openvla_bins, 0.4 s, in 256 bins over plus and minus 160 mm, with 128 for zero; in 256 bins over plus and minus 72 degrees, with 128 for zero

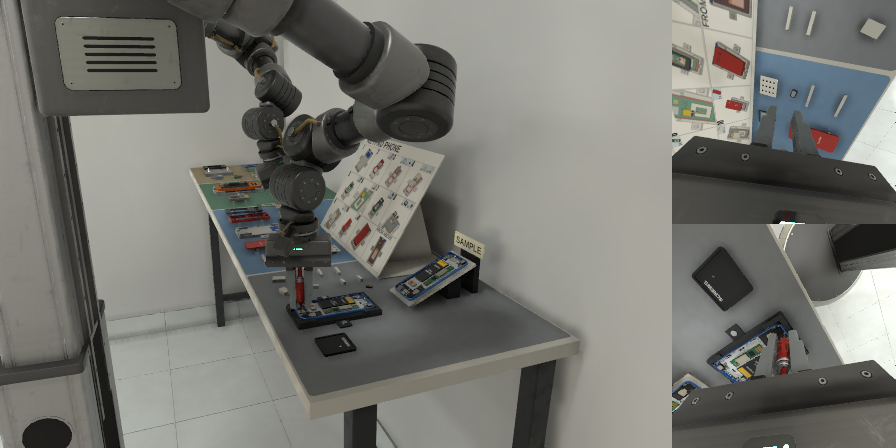R -63 137 891, 1 96 29, -100 1 0, 15. L -94 -44 1179, 32 85 41, -90 41 -14, 22. Base. Camera 430, 0 -96 -29

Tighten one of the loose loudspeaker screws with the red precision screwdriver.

128 128 128 128 41 101 1 128 128 128 128 128 128 51 128 128 128
